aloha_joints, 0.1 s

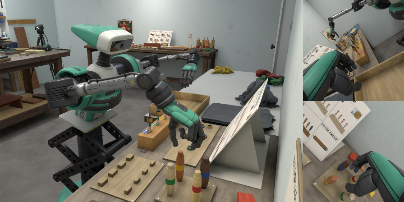R joints 128 56 -100 64 102 -67 -7, 677 -388 166, -1 1 -100, 97 26 -1, 37, tips 14 21 125, 23 73 126, 7 72 126, -10 41 66, -22 39 60. L joints 71 91 -42 106 147 -80 -68, 427 291 150, 3 -34 -94, -8 94 -34, 34, tips 15 -22 125, 21 -71 125, 4 -71 126, -12 -72 122, -27 -74 109. Torso joints 135. Base. Camera 901 -1038 524, -43 84 -32, 89 45 0
[1.238, 1.590, -0.727, 1.847, 2.569, -1.405, -1.185, 0.36, 0.015, -0.022, 0.125, 0.021, -0.071, 0.125, 0.004, -0.071, 0.126, -0.012, -0.072, 0.122, -0.027, -0.074, 0.109, 2.243, 0.977, -1.741, 1.120, 1.789, -1.177, -0.125, 0.38, 0.014, 0.021, 0.125, 0.023, 0.073, 0.126, 0.007, 0.072, 0.126, -0.010, 0.041, 0.066, -0.022, 0.039, 0.060, 0.135, 0.000, 0.000, 0.000]

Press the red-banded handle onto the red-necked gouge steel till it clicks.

[1.237, 1.590, -0.727, 1.846, 2.570, -1.405, -1.185, 0.36, 0.015, -0.022, 0.125, 0.021, -0.072, 0.125, 0.004, -0.071, 0.126, -0.012, -0.072, 0.122, -0.027, -0.075, 0.109, 2.175, 0.826, -1.730, 0.791, 1.821, -1.151, -0.247, 0.38, 0.015, 0.021, 0.125, 0.023, 0.073, 0.126, 0.007, 0.072, 0.126, -0.010, 0.041, 0.065, -0.021, 0.039, 0.060, 0.135, 0.000, 0.000, 0.000]
